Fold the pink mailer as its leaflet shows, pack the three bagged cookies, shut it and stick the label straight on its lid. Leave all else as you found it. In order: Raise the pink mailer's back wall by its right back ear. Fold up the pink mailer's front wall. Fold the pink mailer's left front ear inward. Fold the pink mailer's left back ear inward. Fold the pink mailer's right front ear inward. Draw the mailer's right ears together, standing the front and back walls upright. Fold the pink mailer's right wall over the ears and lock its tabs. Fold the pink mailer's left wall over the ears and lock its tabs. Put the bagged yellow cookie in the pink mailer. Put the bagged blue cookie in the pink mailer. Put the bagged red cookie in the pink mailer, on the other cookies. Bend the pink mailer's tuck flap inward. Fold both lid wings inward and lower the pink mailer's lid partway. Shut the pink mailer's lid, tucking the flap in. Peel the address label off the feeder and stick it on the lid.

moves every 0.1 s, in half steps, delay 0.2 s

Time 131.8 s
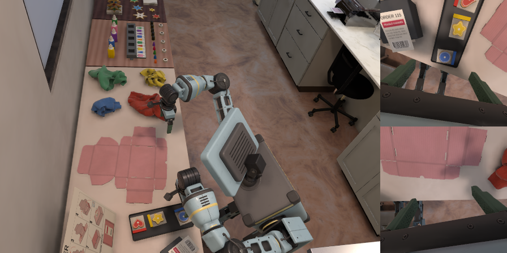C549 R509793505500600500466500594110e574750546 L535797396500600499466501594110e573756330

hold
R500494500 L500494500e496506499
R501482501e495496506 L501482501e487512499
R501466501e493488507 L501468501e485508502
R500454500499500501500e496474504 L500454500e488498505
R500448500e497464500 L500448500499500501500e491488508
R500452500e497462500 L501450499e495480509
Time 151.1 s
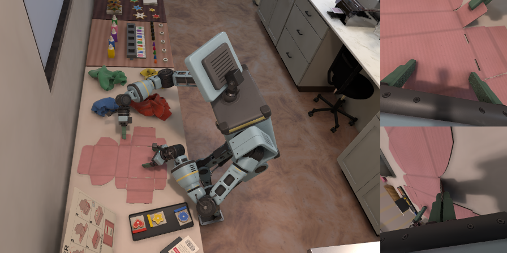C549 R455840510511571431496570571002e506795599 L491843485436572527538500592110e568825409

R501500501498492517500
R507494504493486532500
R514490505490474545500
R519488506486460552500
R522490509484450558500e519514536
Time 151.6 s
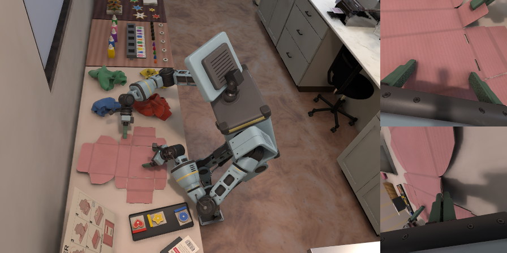C549 R456839510501569428476571567003e508797606 L491843485436572527538499592110e568825409

R520492510481440563500e519518527
R520494510483432568500
R517496507488428574500
R513498506494428583500
R513498503498434589500
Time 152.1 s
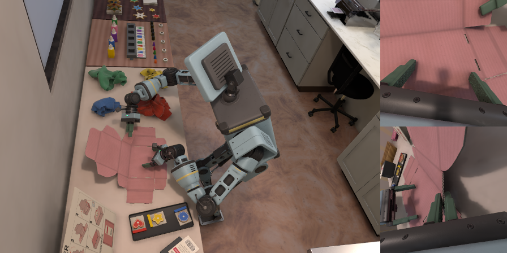C549 R462837512504557418415545528004e514803612 L491843485436572526537500593110e568825409

R516498500502444595500e508496521
R520500499506456593500
R521500497508466587500
R522502496506474575500
R519502493506484553500
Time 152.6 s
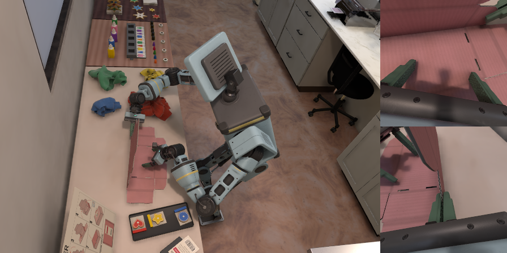C549 R466837514491559420407465485002e518805619 L491842485436572526538501592110e568825409

R512500492497512503500
R502498491487540454500
R499496489488556436500e506522490
R498494487495558439500e511544475
R501494487500560449500e516562461
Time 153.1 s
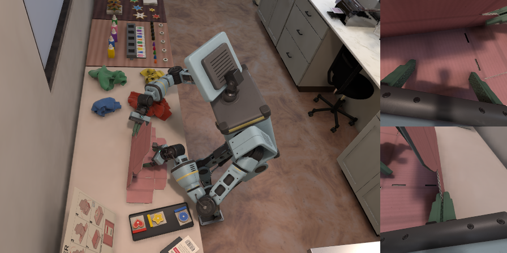C549 R468838514479558421405470504002e522807622 L491842485436572526538501592110e568825409

R503494484505564461500e519572445
R505494486510566471510e520574429
R505494488511560478508e508554427
R508498488515546484516e492526437
R509512484527528479500
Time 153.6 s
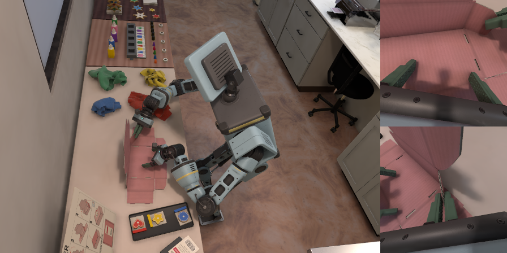C549 R469837511460569440418502557011e526825607 L491843485436572526537500593109e568826410

R507524477539512471527
R508532473538504472500
R510536474529502480520
R509532481516500488500
R505524488507500495500
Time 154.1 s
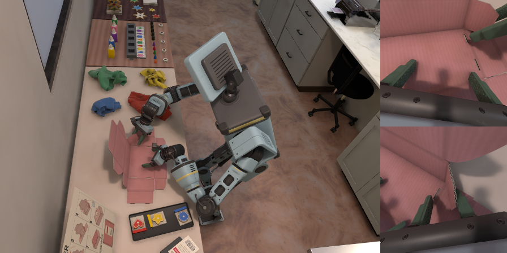C549 R472842505470590468426500568057e517822589 L491843485436572526537500593109e568826410

R502524494
R500532497
R499536499
hold
hold
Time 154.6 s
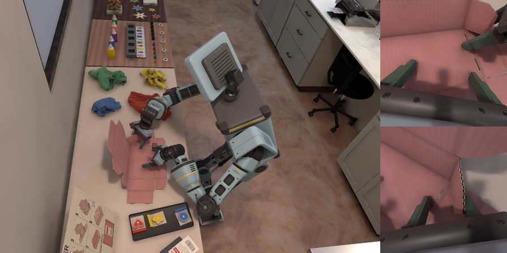C549 R473845504471591469427500568057e517822587 L491843485435572526537500593109e568826409

L509504502485512487460
L516478500473524479460
L532468488462538474460
L548470481457548473460
L561488479457554470460e462438485
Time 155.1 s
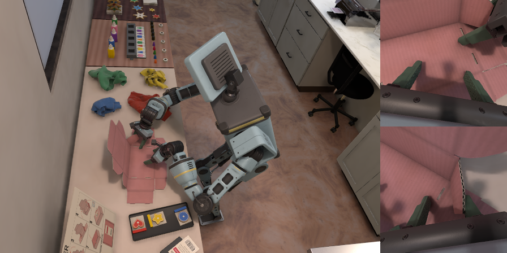C549 R473845504471591469427500568057e517822587 L495839484448582522551510585072e561819409

L564498479460556467460
L565502478465558464460
L565504480469558462471e475452492
L565504480475560462500e472432486
L560506481479556463500e472424486
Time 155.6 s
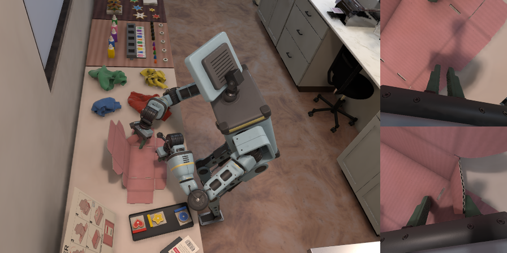C549 R473845504471591469426500568057e517822587 L513837478482598508590513542000e553805406

L536522486489534477500e485450490
L511534494e497482495
L500534497500502497500
L496526499
L496518499
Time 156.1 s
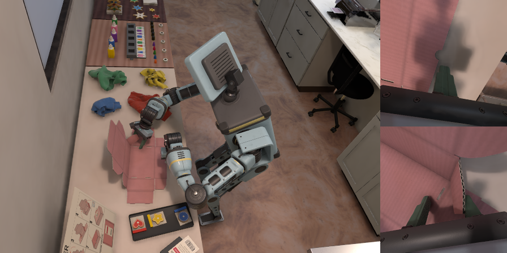C549 R473845504471591469426500568057e517822587 L521843475500600500599500516000e550795404

L496514499
hold
hold
L489502498
L479502497
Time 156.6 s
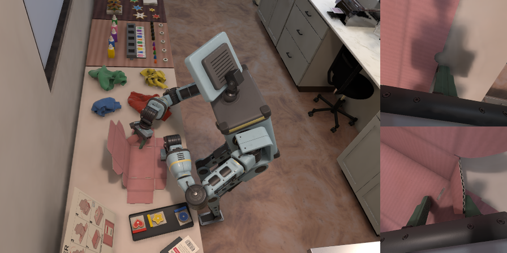C549 R473845504471591469426500568057e517822587 L521845475500600500599500516000e550796404

L479502497
L483500498504500501500
L483500498519500506500
L483500498537498509500
L484500500548498516500
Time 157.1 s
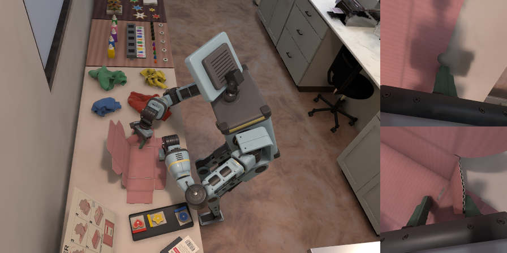C549 R473845504471591469427500568057e517822587 L519845475500600505599499515000e552797402

L483500501548500521500
L483498501541504523500
L483496501533510524500
L482490500518516524500
L480482498504518525500
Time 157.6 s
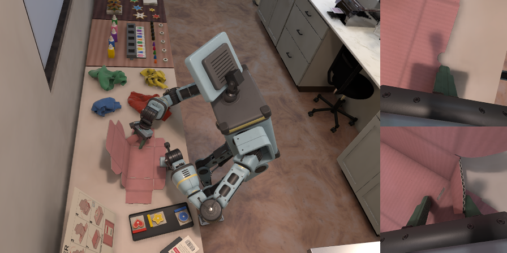C549 R472845504470590469427500569056e517822587 L519844475489590543599506512000e570801389

L477474499500512527500
L473470500500504527500
L469466499500500524500
L465464501498500517500
L455466500496496510500
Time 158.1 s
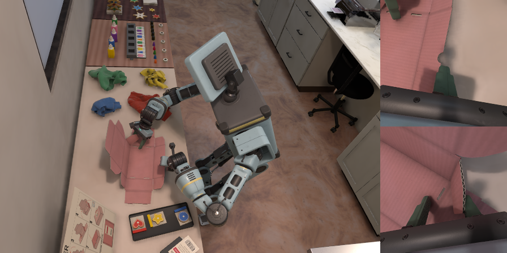C549 R472845504470590469427500569056e517822587 L515838474475585546596526503000e573800387

L446470498495494503500
L439482497490492494500e445480526
L435496495486490485500e436478536
L439508494485492481500
L447520493485494481500
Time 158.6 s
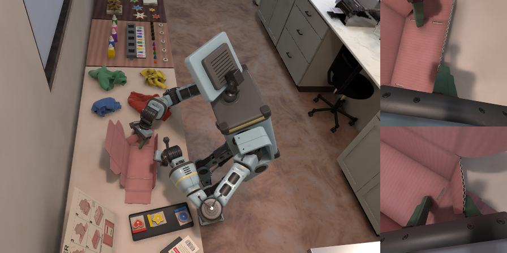C549 R472845504470590469427500569056e517822587 L503831474474589537597525506000e562795392

L457524494486496482500
L470522495491498486500
L500504497495498490500
L531488501498500490500
L558486504499500489500
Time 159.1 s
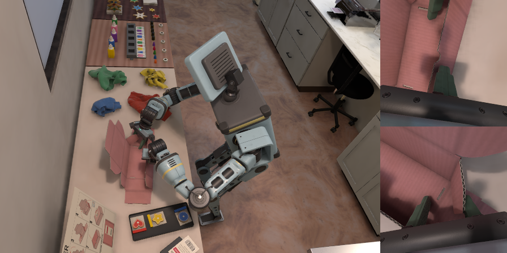C549 R472845504470590469427500569056e518822587 L495834473486595527599513507000e552793400

L574496501501500487500
L572506473502500489500
L563514438
L542520414500500494500
L521524404501500493500e569488452
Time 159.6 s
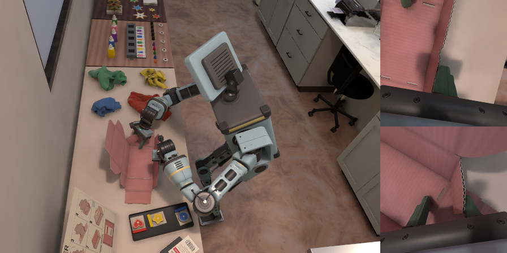C549 R472845504470590469427500569056e518822587 L512833467494596527600505507000e562793391

L507526402501500493500e563486459
L504524405
L502516440500500497500
L499506477
hold
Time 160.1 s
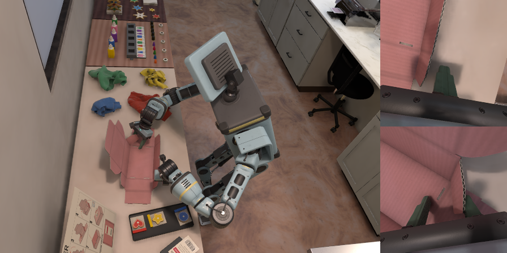C549 R472845504470590469427500569056e517822587 L515839444498596527600500507000e577791381

hold
hold
hold
L494504500
hold
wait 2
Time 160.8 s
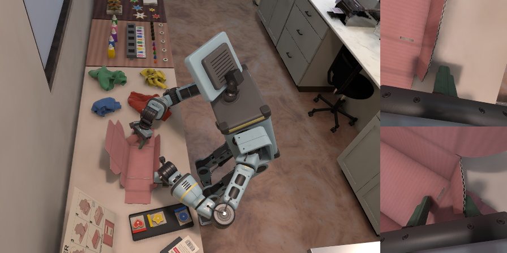C549 R472845504470590469427500569056e518822587 L515839444498596527600500507000e577791382

L436496494501502499500
L380490490501506499500
L390486507
L429492526
L457490542
L474496554e462494528
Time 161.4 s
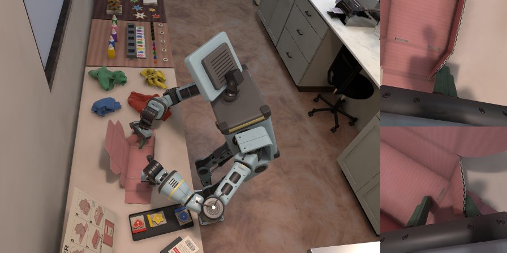C549 R472845504470590469427500569056e517822587 L495836446500596528600499504000e561791391

L491504559
L508512558
L523518550
L531522538
L524516521500500500500
